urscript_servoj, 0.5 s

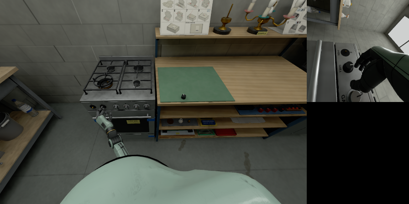R joints -9 0 85 22 17 -74, 713 49 809, 88 -43 -21, 47 65 60, 43, tips 19 25 149, 31 87 150, 8 88 150, -13 48 78. Torso joints 555. Base. Head -29 50. Camera 97 -37 1531, 56 -31 -77, -48 -88 0
servoj([-0.1525, 0.0046, 1.4878, 0.3807, 0.2936, -1.2882])
rq_move(159)
set_thumb([0.019, 0.025, 0.149])
set_index([0.031, 0.087, 0.150])
set_middle([0.008, 0.088, 0.150])
set_ring([-0.013, 0.048, 0.078])
set_torso([0.555])
set_base([0.000, 0.000, 0.0000])
set_head([-0.5054, 0.8743])

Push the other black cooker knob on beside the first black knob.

servoj([0.1029, -0.1399, 1.8712, 0.5992, -0.1488, -1.4409])
set_ring([-0.013, 0.048, 0.079])
set_base([0.000, 0.000, 0.0006])
